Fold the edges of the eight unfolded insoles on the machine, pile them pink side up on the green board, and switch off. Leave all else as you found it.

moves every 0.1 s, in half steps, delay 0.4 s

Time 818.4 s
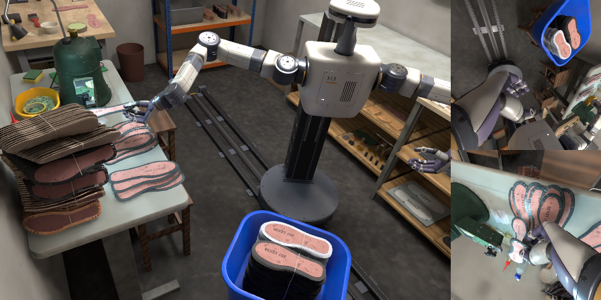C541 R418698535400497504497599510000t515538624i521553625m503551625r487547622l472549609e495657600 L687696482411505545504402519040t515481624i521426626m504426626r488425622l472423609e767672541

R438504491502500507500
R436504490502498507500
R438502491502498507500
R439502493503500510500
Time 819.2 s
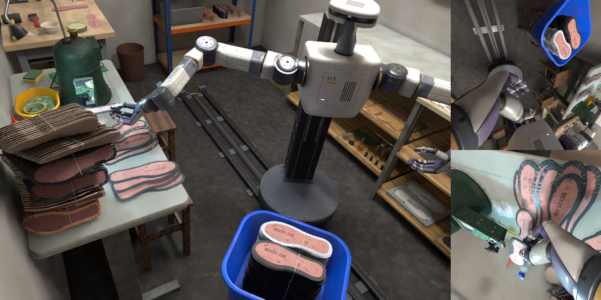C541 R402698533401490504491599512000t515538624i521554626m504551625r487547622l472549609e492661591 L687696482411505545504402519040t515481624i521426626m504426626r488425622l472423609e767672541

R438500485
R440500483
R450500485
R462500489
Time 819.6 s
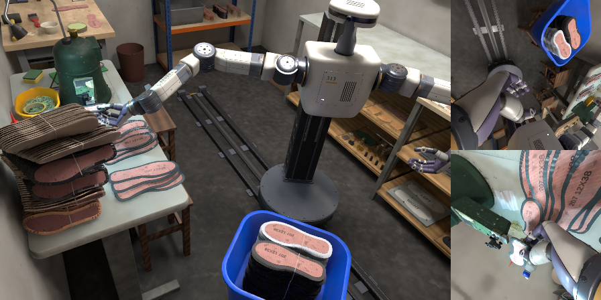C541 R391699531401486504486598513000t515538624i521554626m504551625r487547622l472549609e491664584 L687696482411505545504402519040t515481624i521426626m504426626r488425622l472423609e767672541

R467500491
R472500495
R481500506499496502500
R493502519501492503500
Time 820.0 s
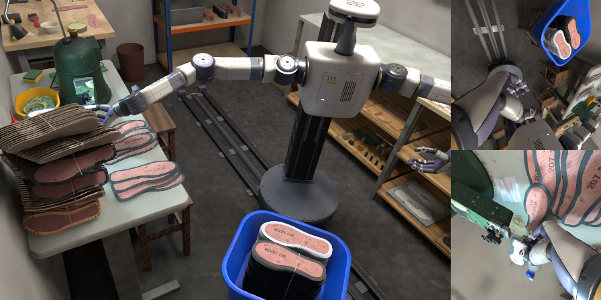C541 R379699528401486504486598513000t515538624i521554626m504551625r487547622l472549609e491669572 L687696482411505545504402519040t515481624i521426626m504426626r488425622l472423609e767672541

R498502523502492501500
R502504513500494500500
R500504506500496500500
R500502511500496500500
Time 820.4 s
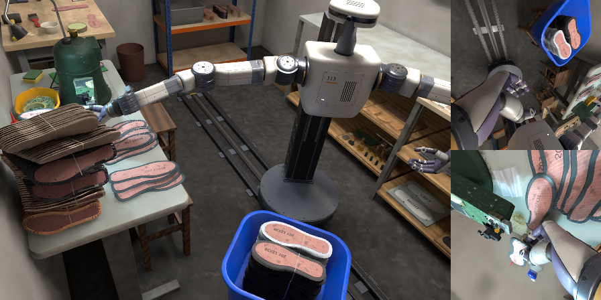C541 R374699528401485502485598512000t515538624i521554626m504551625r487547622l472549609e491672566 L687696482411505545504402519040t515481624i521426626m504426626r488425622l472423609e767672541

R501500515500496500500
R500500517500496500500
R499498521500496500500
R500498523498494499500
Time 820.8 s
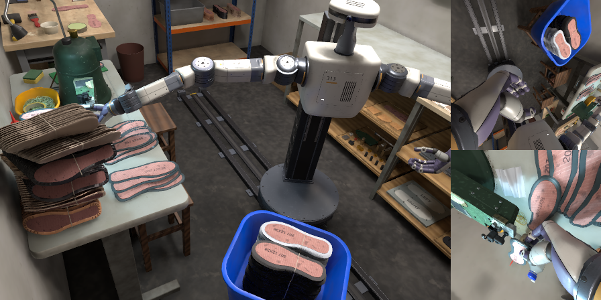C541 R374700530401485498484598512000t514538624i520554625m504551625r487547622l472549609e491670570 L687696482411505545504402519040t515481624i521426626m504426626r488425622l472423609e767672541

R502496526498492499500t503514495m501494497
R503496529500494500500
R503494529t506514496r501496498
R504494525
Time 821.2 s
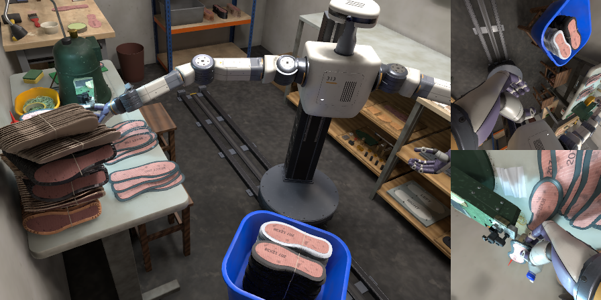C541 R374700531401485494484598512000t511538624i520553625m504552625r487547622l472549609e491669574 L687696482411505545504402519040t515481624i521426626m504426626r488425622l472423609e767672541

R507496517
R509498510500504500500
R512498508500508500500
R514496509500512500500t506515495m500495498r501498499
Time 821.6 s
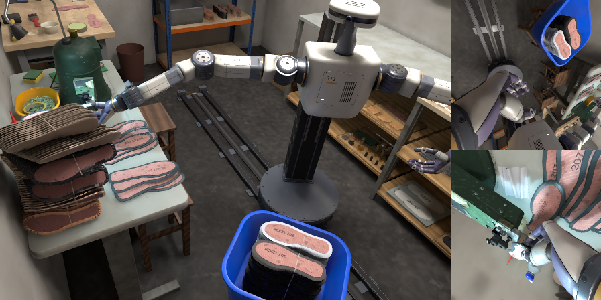C541 R374700533402485489484598511000t511537624i520553625m504551625r487549622l472549609e491667578 L687696482411505545504402519040t515481624i521426626m504426626r488425622l472423609e767672541

R518498508
R523498508
R523498512
R521500514499504502500
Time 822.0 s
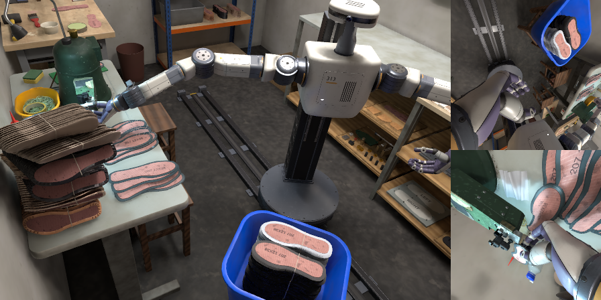C541 R375700534401485491484598511000t512537625i520553625m504551625r487547622l472549609e491666579 L687696482411505545504402519040t515481624i521426626m504426626r488425622l472423609e767672541

R515500512499514502500
R510500508500524500500
R505498504500534500500
R504498501500538500500t502515495i500495498m500497499
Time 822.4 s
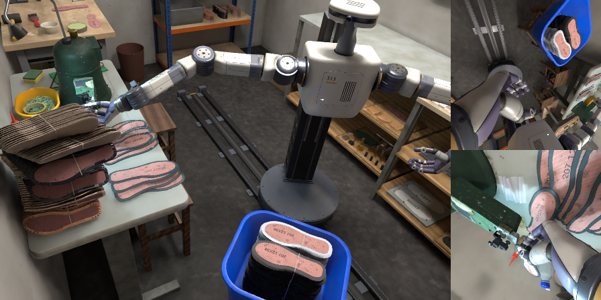C541 R380700535401485494485598512000t515537625i520553625m504550625r488546621l472549609e491664583 L687696482411505545504402519040t515481624i521426626m504426626r488425622l472423609e767672541

R504500501500536500500
R507500505500532500500
R513498506499526502500
R517498506497522501500
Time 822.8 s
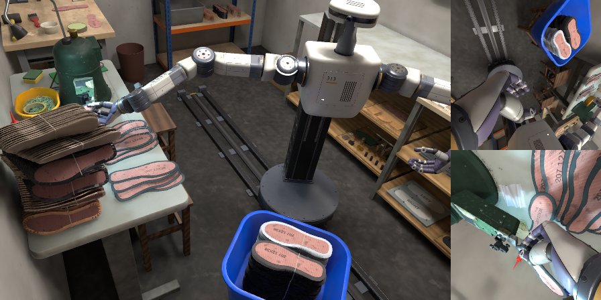C541 R382700536402485510487598514000t516537624i520554626m504550625r488546621l472549609e491668575 L687696482411505545504402519040t515481624i521426626m504426626r488425622l472423609e767672541

R520498505
R521500505500508500500t501513495
R515498505
R506500500
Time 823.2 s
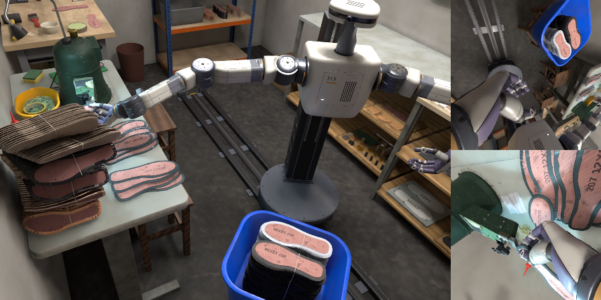C541 R384700536405485529489598517000t516538624i521554625m504550625r488547621l472549609e491672566 L687696482411505545504402519040t515481624i521426626m504426626r488425622l472423609e767672541

hold
hold
hold
hold
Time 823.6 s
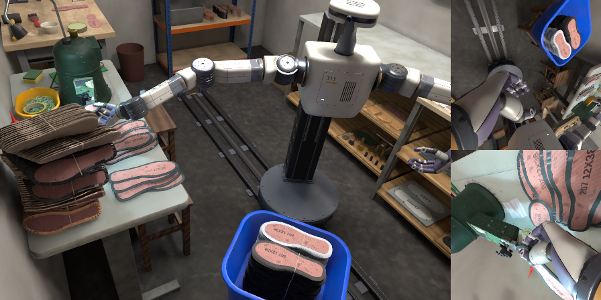C541 R387700537407485533490598517000t516538624i521554626m504550625r488547622l472549609e491671568 L687696482411505545504402519040t515481624i521426626m504426626r488425622l472423609e767672541

R505500504500494500500t499513495
R513500506500490500500
R517498512500486500500
R517498512500486500500
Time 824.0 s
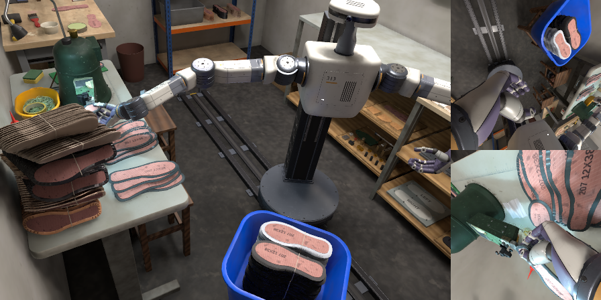C541 R387700537407485533490598517000t516538624i521554626m504550625r488547622l472549609e491671568 L687696482411505545504402519040t515481624i521426626m504426626r488425622l472423609e767672541

R519498517500482500500
R523500519500478500500e503468571
R526500524498478499500e508472575
R528502524498478499500e512470570
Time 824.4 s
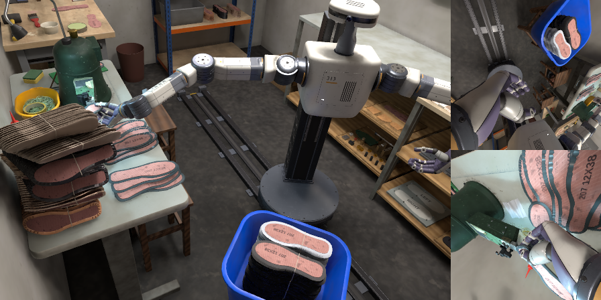C541 R389700538405485528489598516000t515538624i521554626m504550625r488547622l472549609e491668574 L687696482411505545504402519040t515481624i521426626m504426626r488425622l472423609e767672541

R526500524500478500500e514470564
R524500523500480500500
R522500522500482500500
R522500522500484500500
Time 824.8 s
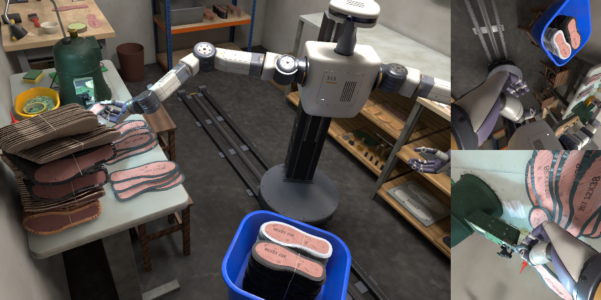C541 R394700542402485513487598514000t515538624i521554625m504550625r488547622l472549609e492661591 L687696482411505545504402519040t515481624i521426626m504426626r488425622l472423609e767672541

R523500519500484500500
R522500516500488500500
R521500512500492500500
R521500507
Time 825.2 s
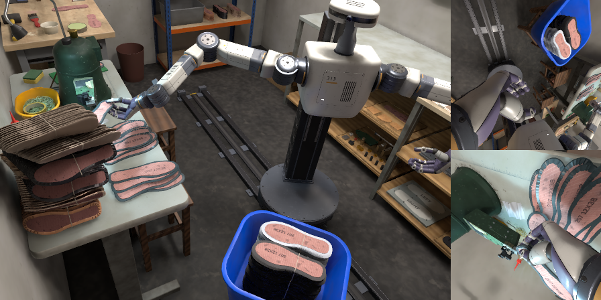C541 R398700545401485501485598512000t515538624i521554625m504550625r488547622l472549609e494657599 L687696482411505545504402519040t515481624i521426626m504426626r488425622l472423609e767672541

R520500503500502500500
R520500498500506500500
R519500494500508500500
R520500492500510500500
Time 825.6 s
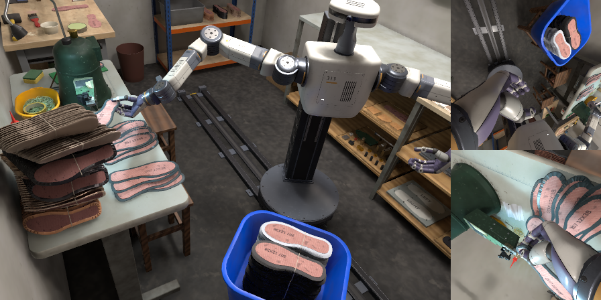C541 R403700548401485492484598511000t515538624i521554626m504550625r488547622l472549609e498652608 L687696482411505545504402519040t515481624i521426626m504426626r488425622l472423609e767672541

R518500489500512500500
R518500485500514500500t498512496
R519500483500516500500
R517500481500518500500
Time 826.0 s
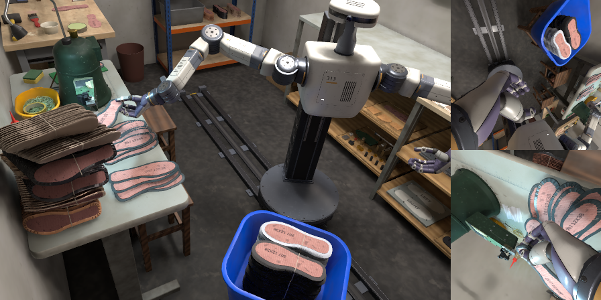C541 R407700548401485496484598512000t515538624i521554625m504550625r488547622l472549609e498653607 L687696482411505545504402519040t515481624i521426626m504426626r488425622l472423609e767672541

R517500483498518499500
R516500484498516499500
R514500484500516500500
R515500482500516500500
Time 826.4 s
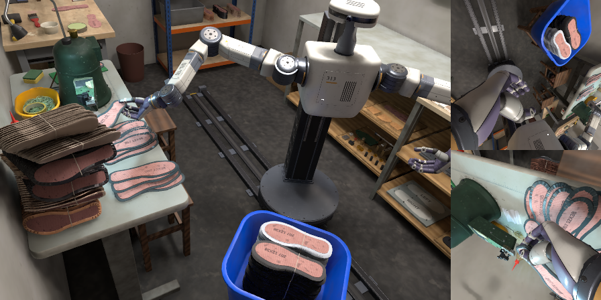C541 R411700546401485504486598513000t515538624i521554625m504550625r488547622l472549609e496654604 L687696482411505545504402519040t515481624i521426626m504426626r488425622l472423609e767672541

R515502480499516502500
R515500482499516502500
R512500483500516500500
R512500485500514500500
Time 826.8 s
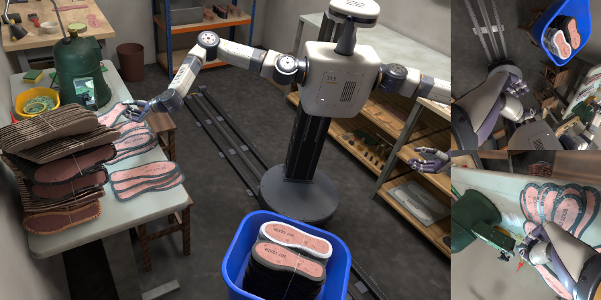C541 R414700543402485517488598515000t515538624i521554625m504550625r488547622l472549609e494658596 L687696482411505545504402519040t515481624i521426626m504426626r488425622l472423609e767672541

R513500486500512500500
R514500490500510500500
R515500495
R515500499500504500500
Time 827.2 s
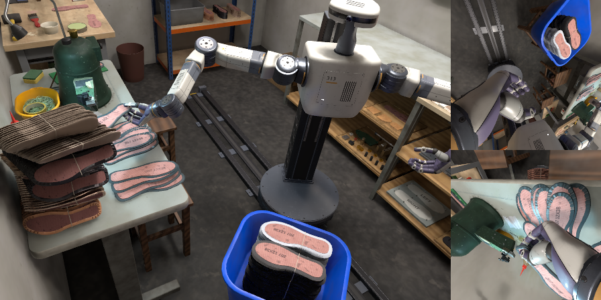C541 R417700540405485526489598516000t515538624i521554625m504550625r488547622l472549609e492660592 L687696482411505545504402519040t515481624i521426626m504426626r488425622l472423609e767672541

R515500505500500500500
R514500509
R513498511499498502500
R514500507
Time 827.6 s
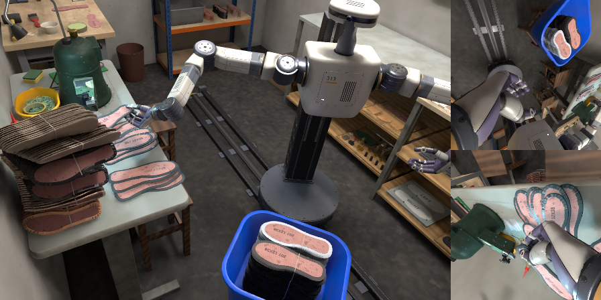C541 R420700538407485533490598517000t515538624i521554625m504550625r488547622l472549609e492662588 L687696482411505545504402519040t515481624i521426626m504426626r488425622l472423609e767672541

R513500505
R513500505
R511500504500498500500
R513500505
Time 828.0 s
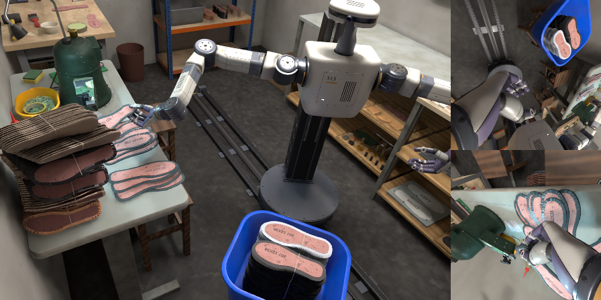C541 R423700540406485532490598516000t515538624i521554625m504550625r488547622l472549609e492660590 L687696482411505545504402519040t515481624i521426626m504426626r488425622l472423609e767672541

R514500503500500500500
R513500498500502500500
R512500496500504500500
R512500496500506500500
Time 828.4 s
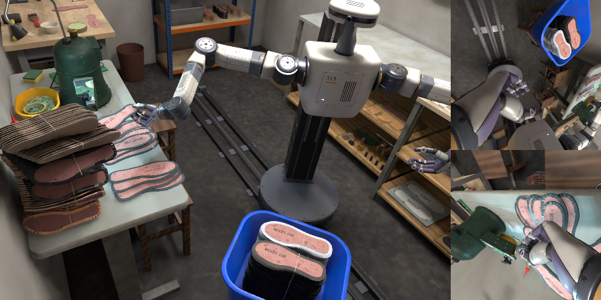C541 R425700540406485531490598516000t515538624i521554625m504550625r488547622l472549609e492660592 L687696482411505545504402519040t515481624i521426626m504426626r488425622l472423609e767672541

hold
hold
hold
R502500501
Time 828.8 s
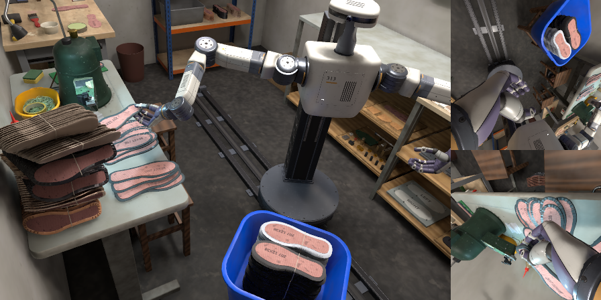C541 R428700540407485533490598517000t515538624i521554625m504550625r488547622l472549609e492660591 L687696482411505545504402519040t515481624i521426626m504426626r488425622l472423609e767672541

R503500499
R513498492
R529496483
R543494479
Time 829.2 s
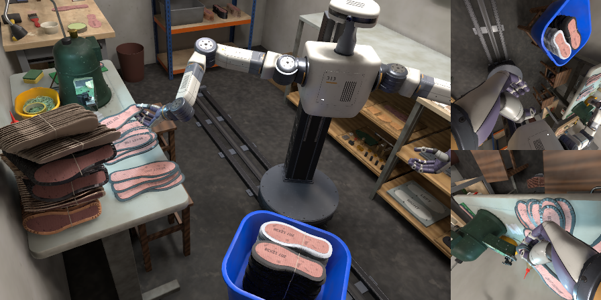C541 R429700540407485534490598517000t515538624i521554625m504550625r488547622l472549609e492660591 L687696482411505545504402519040t515481624i521426626m504426626r488425622l472423609e767672541

R550490479
R558484484
R564480486498500499500
R559482482499490497500
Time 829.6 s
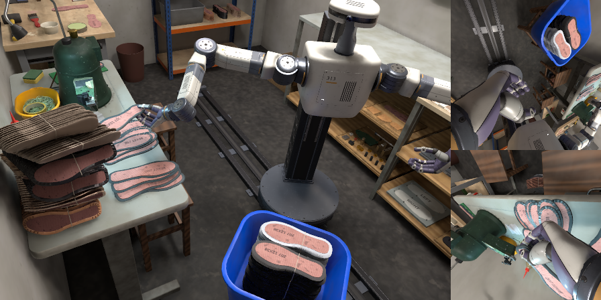C541 R433700538407485534490598517000t515538624i521554625m504550625r488547622l472549609e492661590 L687696482411505545504402519040t515481624i521426626m504426626r488425622l472423609e767672541

R545488475501480498500
R524496466501466498500e503496522
R510502459499454497500e506492532
R508506454499446496500e508488537
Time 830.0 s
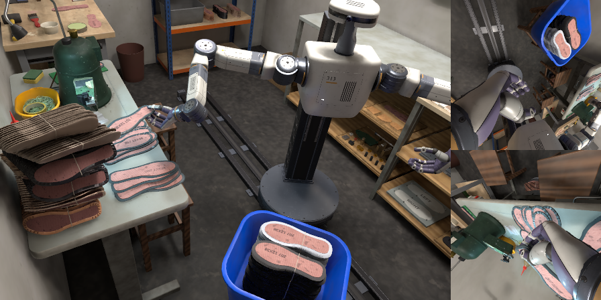C541 R443697535407485534490598516000t515538624i521554625m504550625r488547622l472549609e492661589 L687696482411505545504402519040t515481624i521426626m504426626r488425622l472423609e767672541

R515508452501444496500
R524510449501444496500
R530508451501444496500
R540508452502444494500
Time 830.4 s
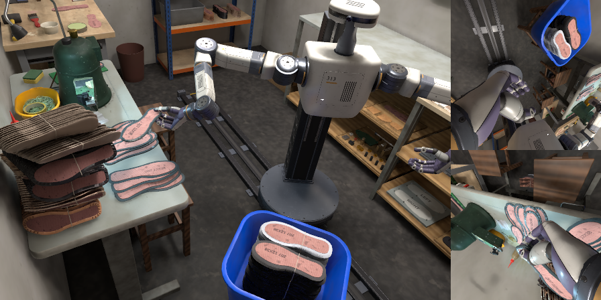C541 R449696527401487509489598513000t515538624i521554625m504550625r488547622l472549609e493659594 L687696482411505545504402519040t515481624i521426626m504426626r488425622l472423609e767672541

R547508455502444494500
R556508456503444497500
R563506460503444497500
R571508466503444497500
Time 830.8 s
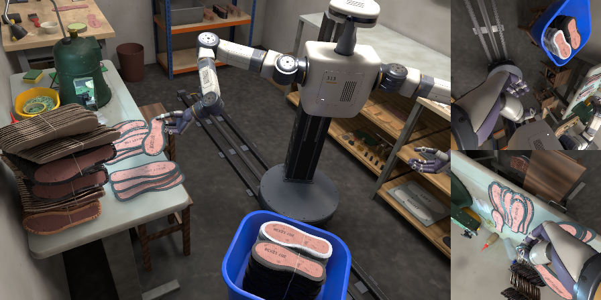C541 R454698515405490471487599510000t515538624i521554625m504550625r488547622l472549609e495655601 L687696482411505545504402519040t515481624i521426626m504426626r488425622l472423609e767672541

R576508471503446497500e517486538
R583508476503444497500
R588506480503444497500
R594508486505444498500m501497499r500497498
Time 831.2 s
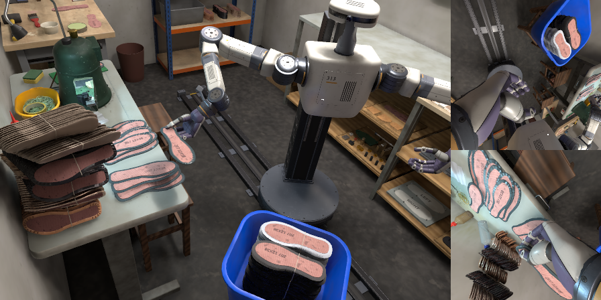C541 R466700505423494437487599507000t515538624i521554625m504550625r488547622l472549609e498652607 L687696482411505545504402519040t515481624i521426626m504426626r488425622l472423609e767672541

R594508492505448498500
R565506497503464499500
R527502501
R503500499500496500500
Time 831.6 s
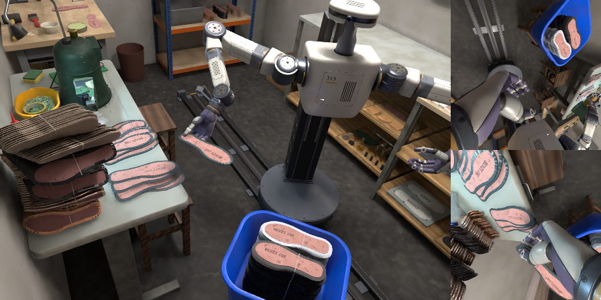C541 R482701500448496415486599504000t515538624i521554625m504550625r488547622l472549609e501650612 L687696482411505545504402519040t515481624i521426626m504426626r488425622l472423609e767672541

R498500499
hold
hold
hold
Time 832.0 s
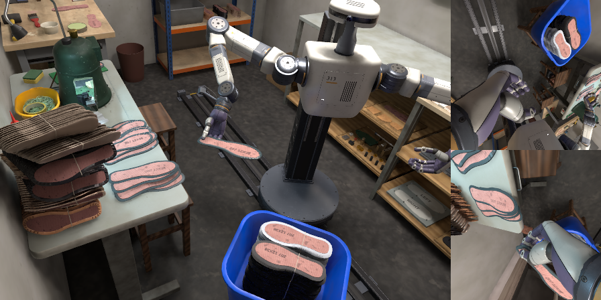C541 R496702499471498404486599502000t515538624i521554625m504551626r487547621l472549609e503646616 L687696482411505545504402519040t515481624i521426626m504426626r488425622l472423609e767672541

hold
hold
hold
hold
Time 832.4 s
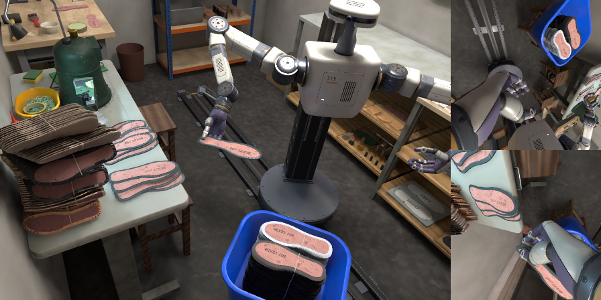C541 R496702499471498404486599502000t515538624i521554625m505551626r487547621l472549609e503646616 L687696482411505545504402519040t515481624i521426626m504426626r488425622l472423609e767672541

hold
hold
hold
hold
